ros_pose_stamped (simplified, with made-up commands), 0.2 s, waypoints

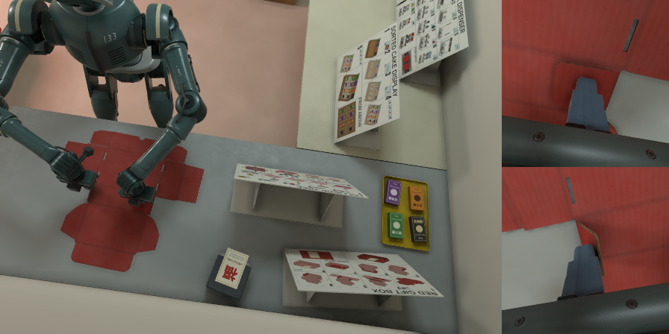R 537 -40 65, 1 -1 -100, 20 98 -1, 0. L 575 143 20, 0 0 -100, 21 98 0, 0. Base. Camera 927 427 1313, -35 8 -93, 2 100 8
right_pose: {position: {x: 0.5375, y: -0.0402, z: 0.0651}, orientation: {x: 0.099, y: 0.995, z: -0.004, w: 0.003}}
right_gripper: {position: 0.0000}
left_pose: {position: {x: 0.5747, y: 0.1433, z: 0.0199}, orientation: {x: 0.104, y: 0.995, z: -0.002, w: 0.000}}
left_gripper: {position: 0.0000}
base: {forward: 0.0000, left: 0.0000, turn_left: 0.000}

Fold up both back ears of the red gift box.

right_pose: {position: {x: 0.5425, y: -0.0234, z: 0.0471}, orientation: {x: 0.098, y: 0.995, z: -0.004, w: 0.003}}
left_pose: {position: {x: 0.5747, y: 0.1443, z: 0.0102}, orientation: {x: 0.105, y: 0.995, z: 0.001, w: -0.002}}
base: {forward: -0.0001, left: 0.0000, turn_left: 0.000}
